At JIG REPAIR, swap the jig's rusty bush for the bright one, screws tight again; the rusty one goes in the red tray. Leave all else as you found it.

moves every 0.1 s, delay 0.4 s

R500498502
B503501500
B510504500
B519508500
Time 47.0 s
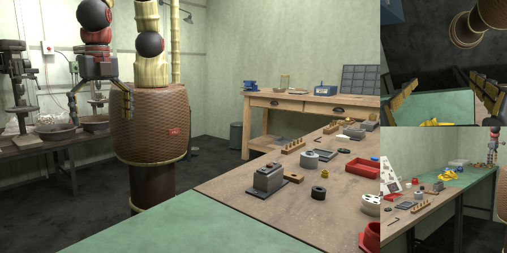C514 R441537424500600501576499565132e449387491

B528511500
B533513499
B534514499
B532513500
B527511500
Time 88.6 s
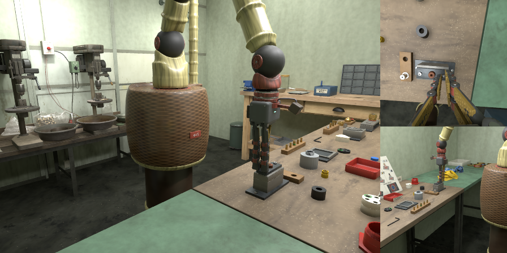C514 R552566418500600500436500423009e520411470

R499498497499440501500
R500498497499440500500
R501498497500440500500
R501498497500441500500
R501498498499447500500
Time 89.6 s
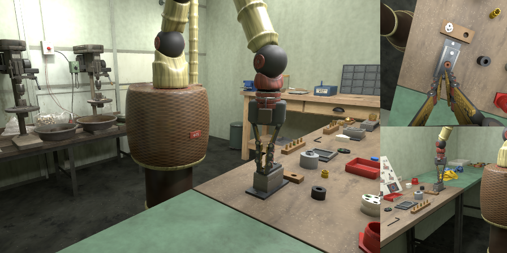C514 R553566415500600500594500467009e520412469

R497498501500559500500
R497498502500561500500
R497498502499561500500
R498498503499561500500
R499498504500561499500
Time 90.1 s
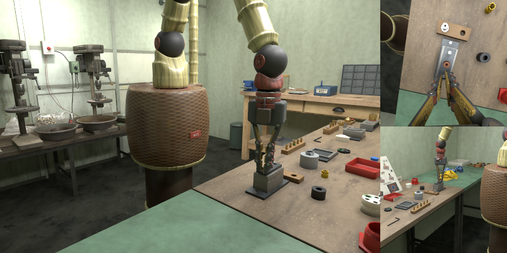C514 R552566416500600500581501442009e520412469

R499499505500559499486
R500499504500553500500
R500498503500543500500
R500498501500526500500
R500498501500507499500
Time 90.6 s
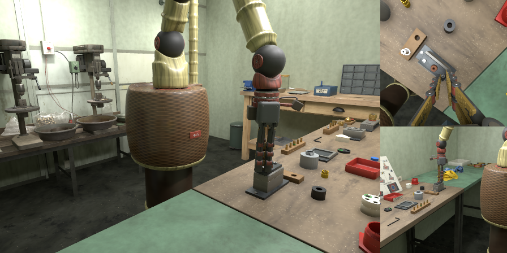C514 R552566417500600500483500401013e520411469

R499498499500480500500
R498498498500456500500
R499498497500445500500
R499498497499443500500
R500498497499443500500
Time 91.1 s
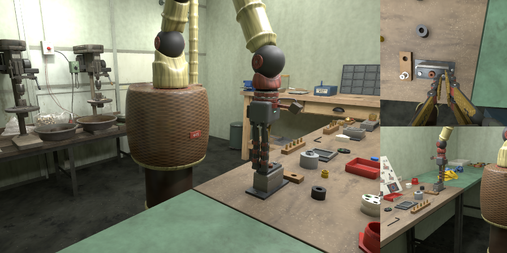C514 R552566418500600500440500420009e520411470

R500498497499443500500
R501498498500443500500
R501498498500444500500
R501499499500450500500
R502498499499458500500
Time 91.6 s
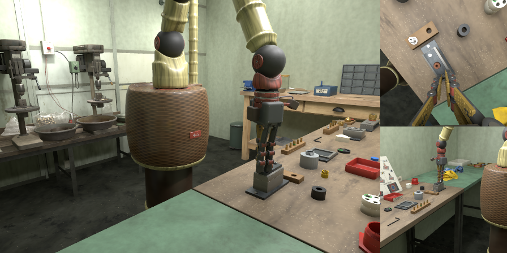C514 R552566416500600500535500406009e520412469

R501497500499469500500
R501496500500479500500
R500496500500489500500
hold
hold
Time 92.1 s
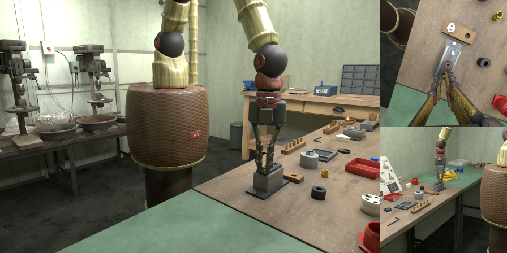C514 R553566415500600500595500469009e520412469

R499499501
R499501501500500500510
R499501501500500500507
hold
hold
hold
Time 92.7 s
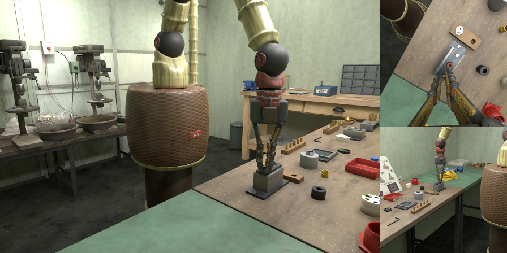C514 R553565415500600500599500483009e521412469

hold
R499497501
R500491501
R501486502500499500500
R505487506500492500500
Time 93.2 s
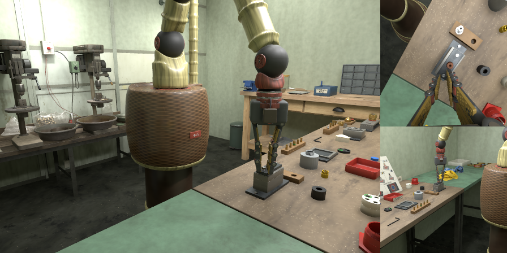C514 R553566415500600500599500483016e521412469

R510493511500483500500
R517497517500473500500
R521498520500467500500
R521498520500467500500
R517498518500471500500
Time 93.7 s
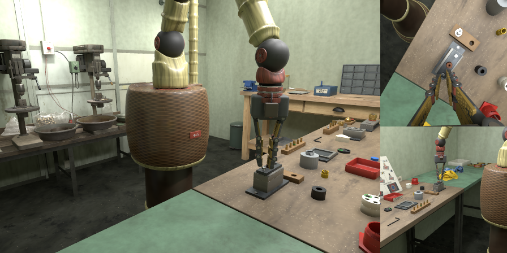C514 R554562417500600500600500491016e521409472

R511501513500480500500
R506504507500488500500
R502506503
R500506500
R498506500
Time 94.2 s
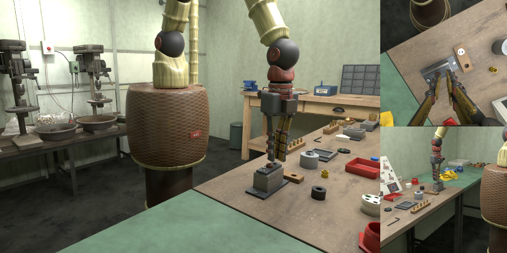C514 R564562425500600500591500541016e526408476

R498505500
hold
hold
hold
R499498501500500500484
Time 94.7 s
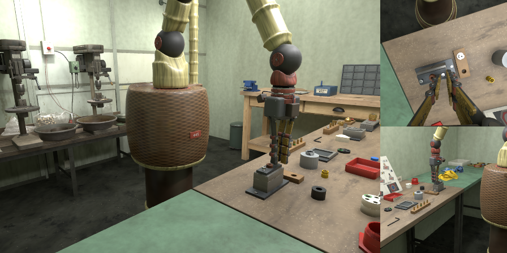C514 R566565427499600500587501550016e528411476

R498498501
hold
R498499500
hold
hold
hold
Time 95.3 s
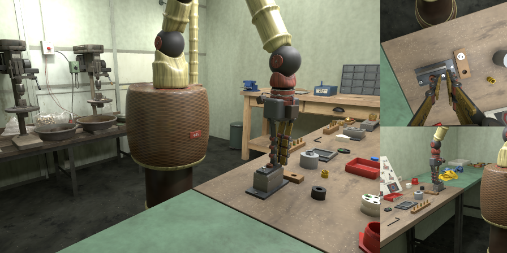C514 R566566427499600500587501550010e528411475

hold
R499499500500500499500
R499499500500499499500
hold
R499499500500498500500
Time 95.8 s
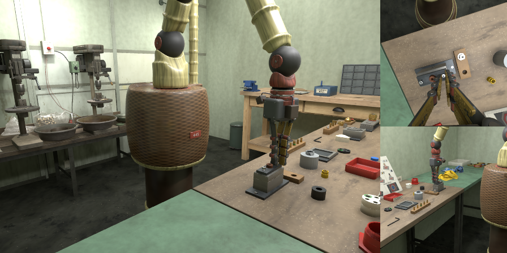C514 R566566427499600500586501550008e528411475

R500499500500485500500
R501499501500464500500
R502499502499449500500
R501499503499443500500
R501499503500442500500
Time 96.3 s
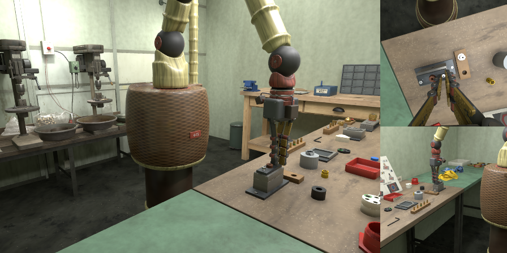C514 R566566427500600500584500554008e528411475

R500499504500442500500
R500499504500442500500
R499499504500442500500
R498499504500443500500
R498499504500443500500
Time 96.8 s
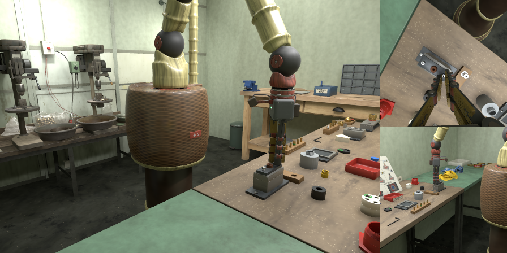C514 R566566428500600500505500600008e528411476

R497499503500446500500
R497499503500453500500
R498499503500467500500
R498499502500484500500
R499499502
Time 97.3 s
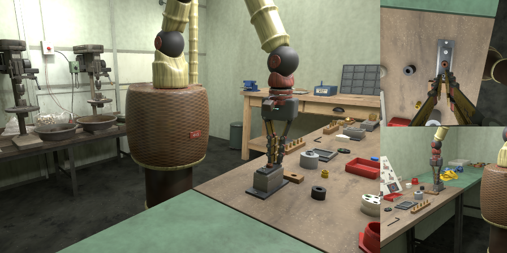C514 R565566429500600500411500546008e528410476

hold
hold
R499499502500500500510
R499499502500500500506
hold
R499499502500505500500
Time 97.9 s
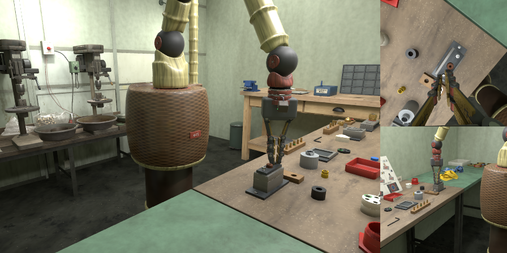C514 R565566429500600500401500517008e528410476

R501499501500525500500
R502498499500547500500
R502498498500558499500
R501498498500561499500
R500498498500561499500
R500498497500560499500
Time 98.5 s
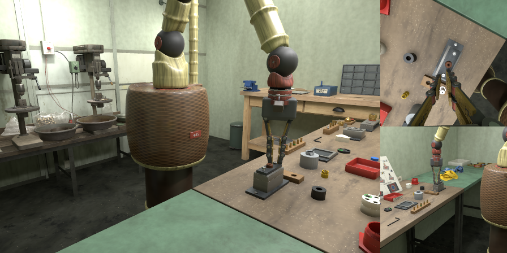C514 R566566430500600500413500550014e528410476

R499498497501560500500
R499498497501560500500
R498499497500561499500
R497499497500560499493
R496498498500556500500
